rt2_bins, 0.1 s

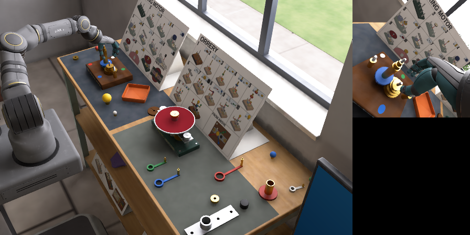R 490 396 114, 0 0 -100, 100 3 0, 36, tips 13 15 105, 20 63 105, 5 64 106. Base. Camera -1 -1002 1043, 38 64 -66, 86 -51 0

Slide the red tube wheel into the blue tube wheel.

0 128 128 128 128 128 128 140 128 128 128 128 128 128 128 128 128 128 128 128
